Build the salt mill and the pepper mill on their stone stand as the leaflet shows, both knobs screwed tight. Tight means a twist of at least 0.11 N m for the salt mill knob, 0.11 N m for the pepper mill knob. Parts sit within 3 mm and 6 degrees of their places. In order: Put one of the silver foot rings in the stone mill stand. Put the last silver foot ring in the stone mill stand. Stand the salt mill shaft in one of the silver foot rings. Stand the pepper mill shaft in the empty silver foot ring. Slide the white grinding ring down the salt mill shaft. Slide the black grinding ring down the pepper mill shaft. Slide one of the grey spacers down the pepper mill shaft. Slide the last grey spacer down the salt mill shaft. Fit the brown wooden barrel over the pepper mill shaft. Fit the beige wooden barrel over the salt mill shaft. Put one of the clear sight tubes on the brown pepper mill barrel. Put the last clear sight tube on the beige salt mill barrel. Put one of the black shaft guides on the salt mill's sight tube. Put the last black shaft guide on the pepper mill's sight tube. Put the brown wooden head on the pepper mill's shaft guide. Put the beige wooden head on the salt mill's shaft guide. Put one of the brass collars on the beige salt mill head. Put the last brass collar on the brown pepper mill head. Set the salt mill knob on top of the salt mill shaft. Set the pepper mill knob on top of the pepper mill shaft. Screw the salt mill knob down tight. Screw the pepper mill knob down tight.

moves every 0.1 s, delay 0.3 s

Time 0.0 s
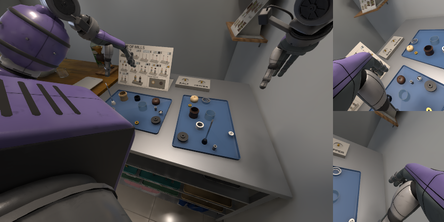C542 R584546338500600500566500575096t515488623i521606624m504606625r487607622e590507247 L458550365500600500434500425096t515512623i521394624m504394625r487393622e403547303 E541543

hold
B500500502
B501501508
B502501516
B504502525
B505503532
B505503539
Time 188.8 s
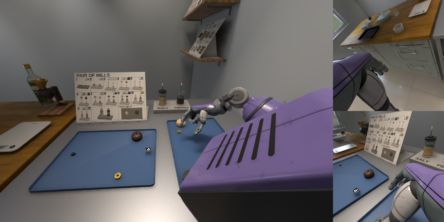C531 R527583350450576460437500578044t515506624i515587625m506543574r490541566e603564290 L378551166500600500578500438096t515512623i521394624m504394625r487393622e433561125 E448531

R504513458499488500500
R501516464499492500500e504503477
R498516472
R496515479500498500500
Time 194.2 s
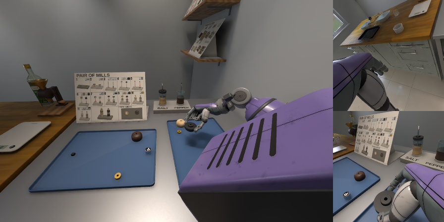C531 R530582359444576468451501587031t515515624i516577625m506545563r490543556e603564290 L378551166500600500578500438096t515512623i521394624m504394625r487393622e433561125 E448531

R506485540501519500500
R505486540500519500500e495483518
R505486540500519500500e494481519
R506486540501519499500
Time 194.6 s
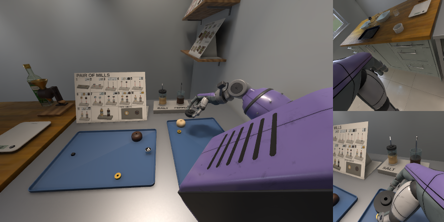C531 R533576377437576485477500597031t515515624i516577625m506545563r490543556e602560296 L378551166500600500578500438096t515512623i521394624m504394625r487393622e433561125 E448531

R506486541501519499500
R505486540500519499500
R505486540500519500500
R505485543501520500500
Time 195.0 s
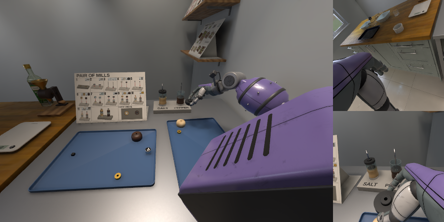C531 R535570395435576503505501600031t515515624i516577625m506545563r490543556e599553305 L378552166500600500578500438096t515512623i521394624m504394625r487393622e433561125 E448531

R506485544501519499500
R505484547500517499500
R505484548500514499500
R503486545501511499500
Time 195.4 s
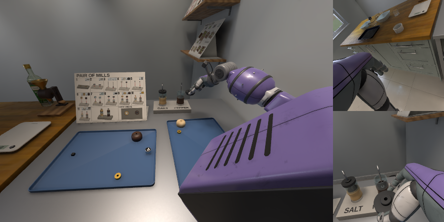C531 R538563414438576520532501595031t515515624i516577625m506545563r490543556e592545315 L378552166500600500578500438096t515512623i521394624m504394625r487393622e433561125 E448531

R501490540501508499500
R497495533
R494499525501503499500
R493503515
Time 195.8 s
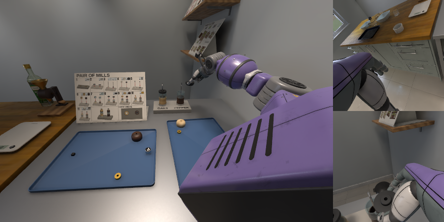C531 R540556436444576533551501586031t515515624i516577625m506545563r490543556e574531329 L378552166500600500578500438096t515512623i521394624m504394625r487393622e433561125 E448531

R494504507
hold
Rt502515498m500501499r500501500
R500501500
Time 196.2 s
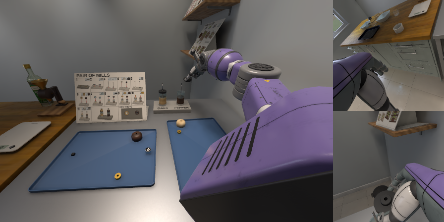C531 R537556445445576535554500584031t515515624i516577625m506545563r490543556e563527333 L378552166500600500578500438096t515512623i521394624m504394625r487393622e433561125 E448531

hold
hold
hold
R495500500
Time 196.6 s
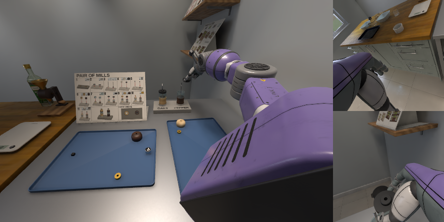C531 R537556445446576535554500584031t516515624i516577625m506545563r490543556e563527334 L378552166500600500578500438096t515512623i521394624m504394625r487393622e433561125 E448531

R489500501
R485501501
R483501501499500500500
R487502500
R492503500
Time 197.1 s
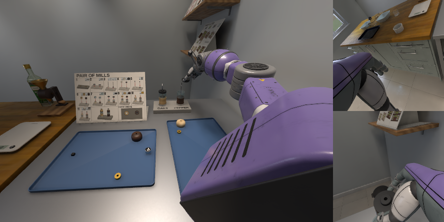C531 R534556446446576535554500584031t516515624i516577625m506546563r490544556e561527334 L378552166500600500578500438096t515512623i521394624m504394625r487393622e433561125 E448531

R497505500
R499506500
R500506500
R500505500
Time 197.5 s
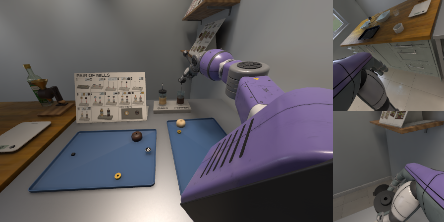C531 R529557446446577535554501584031t516515624i516577625m506546563r490544556e559526335 L378552166500600500578500438096t515512623i521394624m504394625r487393622e433561125 E448531

hold
hold
hold
R501505500
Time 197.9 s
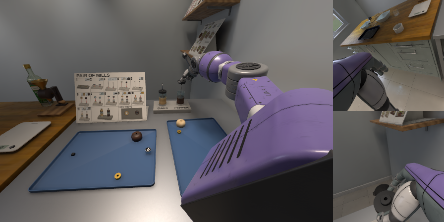C531 R529560446446577535554501584031t516515624i516577625m506546563r490544556e559527335 L378552166500600500578500438096t515512623i521394624m504394625r487393622e433561125 E448531

R500511500
R500519500
R500525500500500499500
R500525500
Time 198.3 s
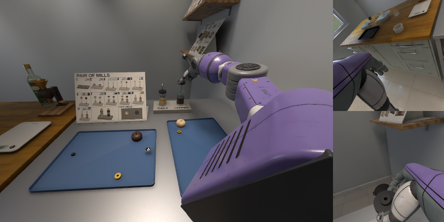C531 R529562446446577535554501584031t516515624i516577625m506546563r490544556e559528335 L378552166500600500578500438096t515512623i521394624m504394625r487393622e433561125 E448531

R499521500
R499516499
R500512499
R500508500
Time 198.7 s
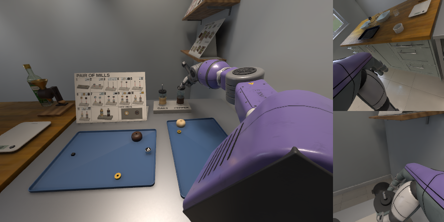C531 R529572446447577535554500584031t516515624i516577625m506546563r490544556e559531335 L378552166500600500578500438096t515512623i521394624m504394625r487393622e433561125 E448531

R500506500
R500503500
hold
hold
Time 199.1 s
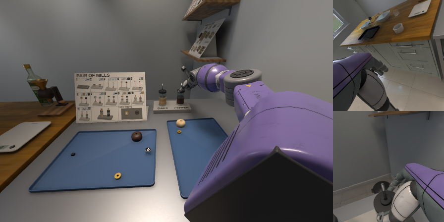C531 R528576446446577535555500584031t516515624i516577625m506546563r490544556e559532335 L378552166500600500578500438096t515512623i521394624m504394625r487393622e433561125 E448531

hold
Rt500508499i500493499
Rt500501500i500499500
Rt500499500i500501500
Rt500498500i500501500
Rt500498500i500502500
R500499500t500497500i500503500
R502496498t500493500i500508500m500499504r500498504
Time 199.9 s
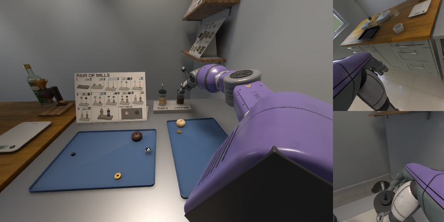C531 R529576446447577535555500584034t516513624i515579625m506546563r490544556e559532335 L378552166500600500578500438096t515512623i521394624m504394625r487393622e433561125 E448531

R506492496t500494500m500499506r500497506
R511485493t500496500r500497507
R515480489500499500500m500500506r500499506
R514480482500497500500m500500505r500500504
R511484474500495500500m500499505r500500503
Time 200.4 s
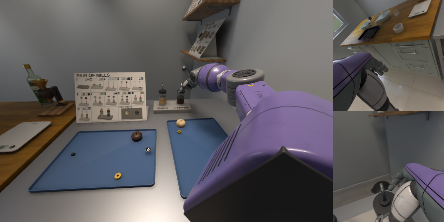C531 R530574445447577535555500584044t515507624i515586625m506544567r490541560e563531334 L378552166500600500578500438096t515512623i521394624m504394625r487393622e433561125 E448531

R505492466500491501500
R499499461500487501500
R497503462500484500500
R496505465500482500500e523516482
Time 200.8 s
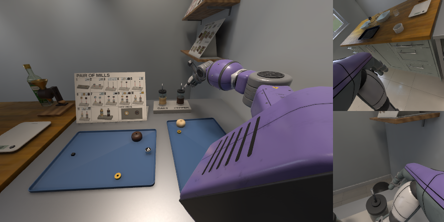C531 R535566435445577532550500587044t516506624i515587625m506544573r490540565e579535326 L378552166500600500578500438096t515512623i521394624m504394625r487393622e433561125 E448531

R496505467499481500500
R496505467499481500500
R496504468499481501500
R496504468499481501500
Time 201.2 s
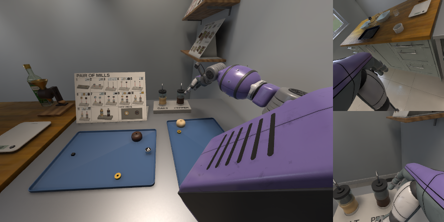C531 R534567419439577519529499596044t516506624i515587625m506543574r490540566e589542318 L378552166500600500578500438096t515512623i521394624m504394625r487393622e433561125 E448531

R496504468500481500500
R496505467500481500500
R496505467499481500500
R495504468499482500500
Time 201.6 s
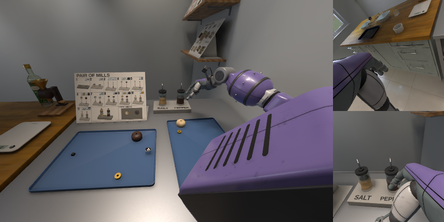C531 R532569404436577502502500600044t516506624i515587625m506543574r490540566e594548312 L378551166500600500578500438096t515512623i521394624m504394625r487393622e433561125 E448531

R495504468499481501500
R495504468499481501500e504505493
R495505467499482500500
R495505464500482500500
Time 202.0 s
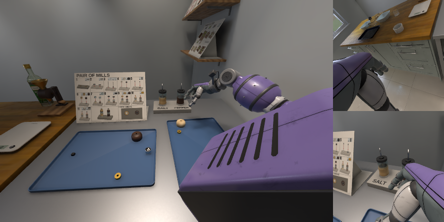C531 R530571390438577485475499597044t516506624i515587625m506543574r490540566e597553307 L378551166500600500578500438096t515512623i521394624m504394625r487393622e433561125 E448531

R495505464500485500500
R495505465499489500500
R496504469499493500500
R497503475499496500500
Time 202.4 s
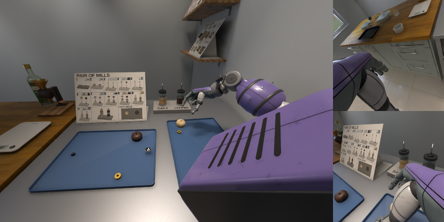C531 R529573376443577471453499588044t516506624i515587625m506543574r490540566e598556304 L378552166500600500578500438096t515512623i521394624m504394625r487393622e433561125 E448531

R498502483
R499501490
R500501496500499500500e502498498
hold
